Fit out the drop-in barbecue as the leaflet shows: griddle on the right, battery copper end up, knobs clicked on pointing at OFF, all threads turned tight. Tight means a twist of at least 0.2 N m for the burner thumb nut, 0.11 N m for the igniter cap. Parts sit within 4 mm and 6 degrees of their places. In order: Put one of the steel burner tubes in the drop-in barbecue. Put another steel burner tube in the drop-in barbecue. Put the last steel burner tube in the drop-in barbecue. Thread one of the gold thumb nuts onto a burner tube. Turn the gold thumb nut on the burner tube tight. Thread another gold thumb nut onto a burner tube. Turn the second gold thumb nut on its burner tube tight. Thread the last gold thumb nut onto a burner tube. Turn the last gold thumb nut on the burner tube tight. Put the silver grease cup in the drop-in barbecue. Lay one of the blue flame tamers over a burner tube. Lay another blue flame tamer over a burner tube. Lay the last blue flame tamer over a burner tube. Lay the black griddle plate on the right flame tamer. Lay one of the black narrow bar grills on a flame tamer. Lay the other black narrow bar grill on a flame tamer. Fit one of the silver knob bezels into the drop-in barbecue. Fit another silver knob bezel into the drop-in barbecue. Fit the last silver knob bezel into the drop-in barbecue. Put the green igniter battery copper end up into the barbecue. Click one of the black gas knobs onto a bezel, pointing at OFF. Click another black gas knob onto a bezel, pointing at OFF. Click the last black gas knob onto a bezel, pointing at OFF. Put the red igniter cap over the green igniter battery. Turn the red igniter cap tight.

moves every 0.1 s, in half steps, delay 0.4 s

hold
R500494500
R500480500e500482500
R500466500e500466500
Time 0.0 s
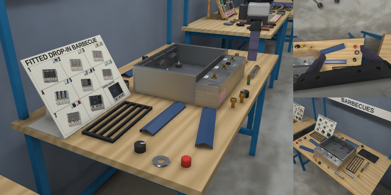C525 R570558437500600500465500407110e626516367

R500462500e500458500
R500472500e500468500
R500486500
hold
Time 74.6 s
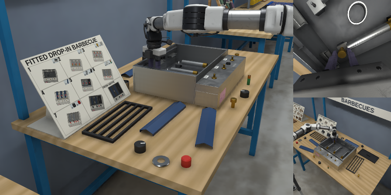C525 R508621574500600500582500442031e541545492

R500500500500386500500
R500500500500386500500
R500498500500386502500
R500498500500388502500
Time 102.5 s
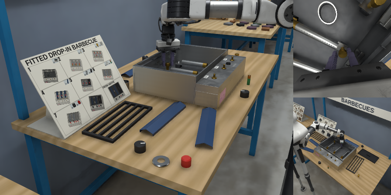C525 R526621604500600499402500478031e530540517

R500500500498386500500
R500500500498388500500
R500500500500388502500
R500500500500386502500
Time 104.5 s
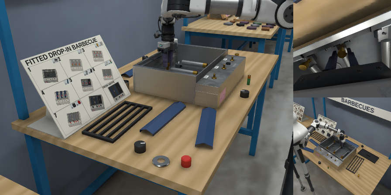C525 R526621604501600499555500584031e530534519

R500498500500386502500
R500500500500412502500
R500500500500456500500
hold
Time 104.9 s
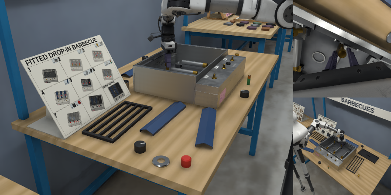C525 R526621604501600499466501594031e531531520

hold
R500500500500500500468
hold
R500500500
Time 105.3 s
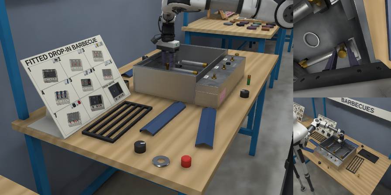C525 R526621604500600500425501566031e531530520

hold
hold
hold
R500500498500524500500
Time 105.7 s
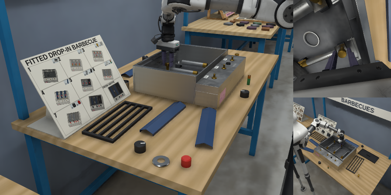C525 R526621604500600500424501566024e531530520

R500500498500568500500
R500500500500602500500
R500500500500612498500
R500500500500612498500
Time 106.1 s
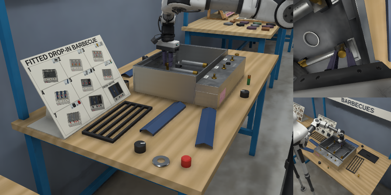C525 R526621604500600500429500570023e531530520

R500500500500614498500
R500500500500614498500
R500500500502612498500
R500498500502612498500
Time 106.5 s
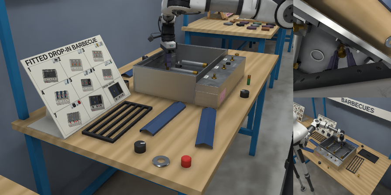C525 R526621604500600499497501600023e531532519

R500498502502614498500
R500498502502614498500
R500498502502614498500
R500498502502614498500
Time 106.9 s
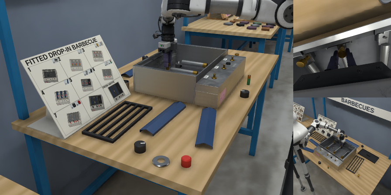C525 R526621604500600499571500570023e530534519

R502498502502612498500
R502498502502612498500
R502498502500614496500
R502498502500614496500
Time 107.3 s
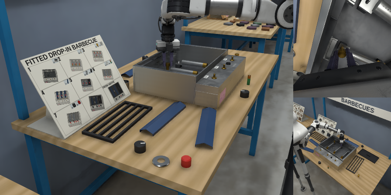C525 R526621604500600499600500495023e530536518

R502498502500614496500
R502498502500614498500
R504498500500614498500
R504498500500612498500
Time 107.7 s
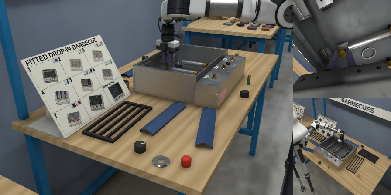C525 R526621604500600499564500423023e530537518

R504498500500612498500
R504498500500614496500
R504498500500614496500
R504498500500614498500
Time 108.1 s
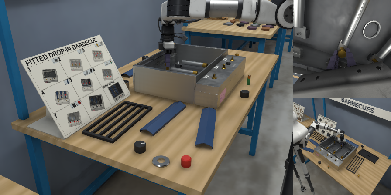C525 R526621604499600500488500401023e530539517

R504498500500614498500
R502498498500588498500
R502498498500544498500
hold
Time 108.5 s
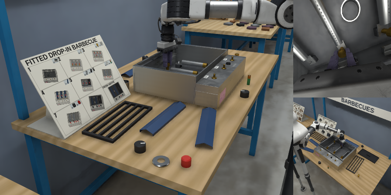C525 R526622604500600500419500442023e530540517

R502498498500502498500
hold
hold
R502498498500498498510
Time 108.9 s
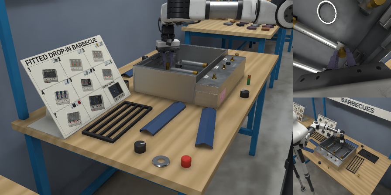C525 R526622604500600500402500478023e530540517

R502498498500498498508
hold
hold
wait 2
R500502500500476500500
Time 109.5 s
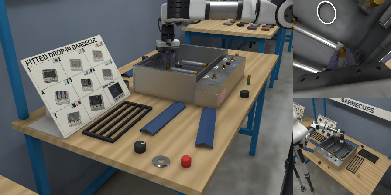C525 R526621604500600500402500479029e530540517

R500500500500432500500
R500500500498400500500
R500500500498388500500
R500500500500386502500
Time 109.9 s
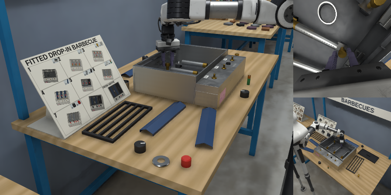C525 R526621604501600500404500472031e530540517

R500500500500386502500
R500500500500388500500e500500498
R500500502500388500500
R500500500500386500500
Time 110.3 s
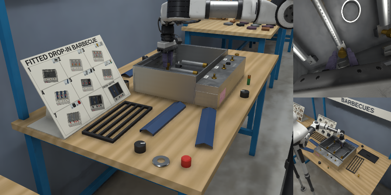C525 R526621604500600499450500413031e530539517

R500498500500386500500
R500500500498386500500
R500500500498388500500
R500500500500388500500
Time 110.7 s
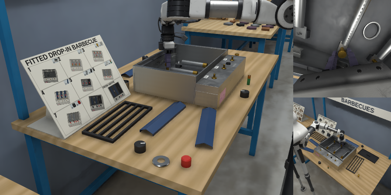C525 R526621604500600500530500404031e530538517

R500500498500386502500
R500500500500386502500
R500500502500388500500
R500500500500388500500
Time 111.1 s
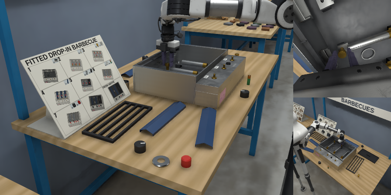C525 R526621604501600500590499456031e530537518

R500500498498386500500e500498500
R500500500498386500500
R500500500500386500500
R500500500500388502500
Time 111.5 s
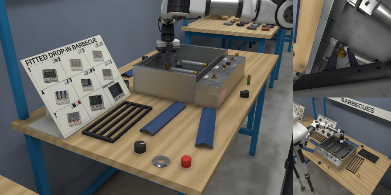C525 R526621604501600500593500536031e530535518

R500500500498388502500
R500500500498386500500
R500500500500386500500
R500500500500388502500
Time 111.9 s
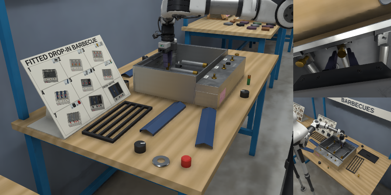C525 R526621604501600500536500593031e530534518

R500500500500388502500
R500498502500412500500
R500500500500454500500
hold
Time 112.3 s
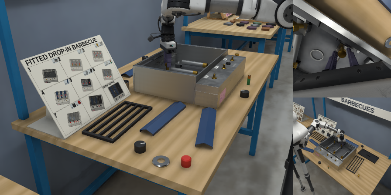C525 R526621604501600500466501594031e531533519

hold
R500500500500502500468
hold
hold
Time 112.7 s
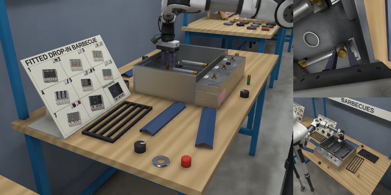C525 R526621604500600500424500565031e531531520

hold
hold
hold
R500500500500524498500
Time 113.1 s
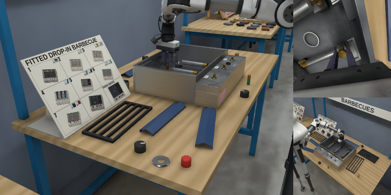C525 R526621604500600500425500566024e531531520

R500500500500568498500
R500500500500600498500
R500500500500612498500
R500500500500612498500
R500500500500612498500
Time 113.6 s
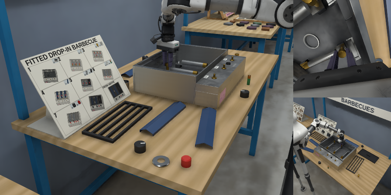C525 R526621604500600500434500575023e531531520

R500500500500614498500
R500500500500614500500
R500500500500612500500
R500498500500612498500
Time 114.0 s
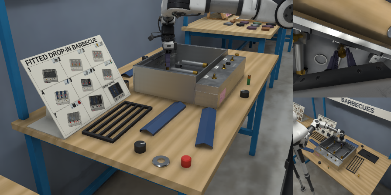C525 R526621604500600500518500598023e531534519

R500498500500614498500
R502498500502614498500
R502498500502614498500
R502498500500614498500
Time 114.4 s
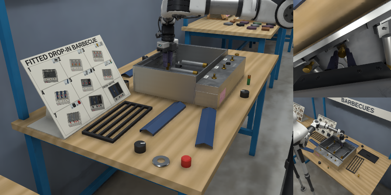C525 R526621604500600499584500554023e530535518

R502498500500614498500
R502498500500612498500
R502498500500612496500
R502498500500614496500
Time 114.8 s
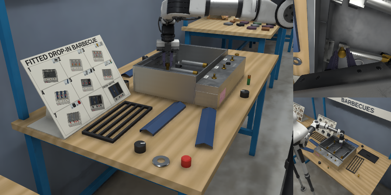C525 R526621604500600499597500474023e530537518

R502498500500614498500
R502498500500614498500
R502498500500614498500
R502498500500612498500
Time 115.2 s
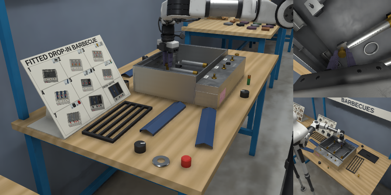C525 R526621604500600500547500412023e530538517

R502498500500612498500
R502498500500614498500
R502498500500614498500
R502498500500614498500
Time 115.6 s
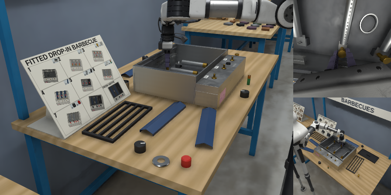C525 R526621604500600500468500405023e530539517

R502498500500588498500
R502498500500544498500
hold
R502498500500502498500
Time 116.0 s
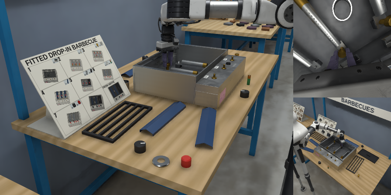C525 R526622604500600500409500460023e530540517

hold
hold
R502498500500500498510
R502498500500500498508
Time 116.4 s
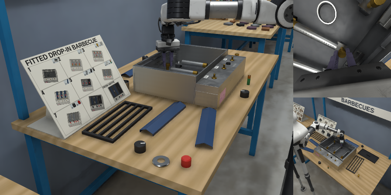C525 R526622604500600500402500479023e530540517

hold
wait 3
R498500498498474500500
R500500498498432500500
R500500500500400500500
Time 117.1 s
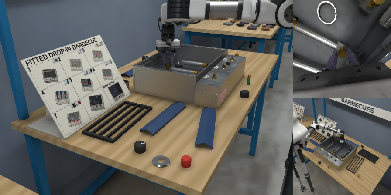C525 R526621604500600500402500479031e530540517

R500500500500388500500
R500500500500386502500e500500498
R500500500498386502500
R500500500500388500500
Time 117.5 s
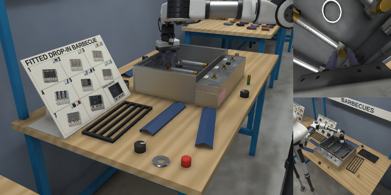C525 R526621604501600499414500449031e530540517

R500500500500388500500
R500500500500386500500
R500500502500386500500
R500500500500386500500
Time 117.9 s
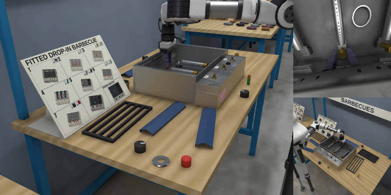C525 R526621604500600499479499402031e530539517

R500500500498388500500
R500500500498388500500
R500500500498386502500
R498500498500386502500
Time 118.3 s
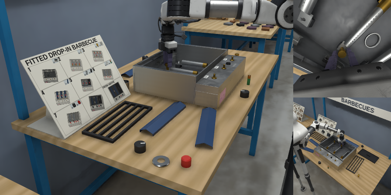C525 R526621604501600500557499418031e530538517

R500500500500388502500
R500500500500388500500
R500500502500386500500
R500500500500386500500
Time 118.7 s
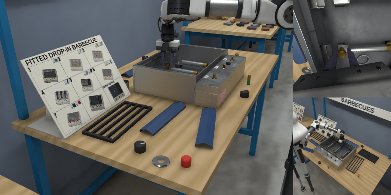C525 R526621604500600499599499486031e530536518

R500500500498386500500
R500500500498388502500e500498502
R500500500500388502500
R500500500500386500500
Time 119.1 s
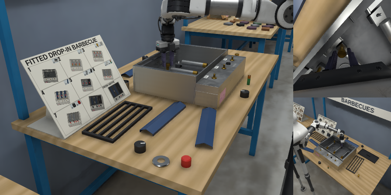C525 R526621604501600500577500563031e530535518

R500500500500386500500
R500498500498388502500
R500500500498388500500
R500500500500412500500
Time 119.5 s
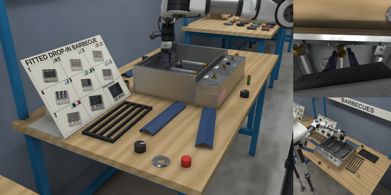C525 R526621604500600500507500600031e530534519

R500500500500454500500
hold
hold
R500500500500502500468
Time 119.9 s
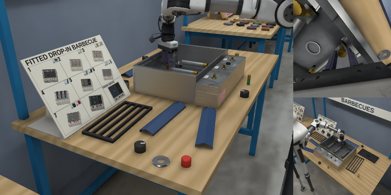C525 R526621604501600499432501574031e531532520

hold
hold
hold
hold
